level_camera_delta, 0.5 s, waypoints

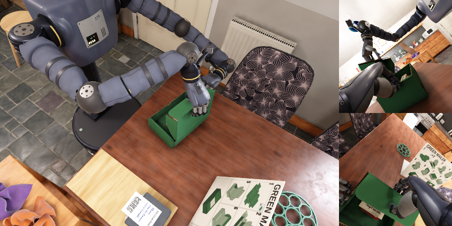R 134 649 463, -15 98 15, 68 22 -70, 35, tips 15 25 123, 21 74 125, 4 76 125, -12 74 122, -27 75 110. L 174 781 609, -50 70 -52, 50 72 49, 0, tips 15 -42 124, 21 -52 126, 3 -56 126, -13 -47 122, -27 -49 109. Base. Camera 1612, 5 84 54, 100 -6 0

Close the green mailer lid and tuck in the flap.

R470520531470500471495t501501500i500497500m500497500r500496500l500496500 L500511499503500500500t501496499i500506498m501505499r500500500l500500500 B500500500
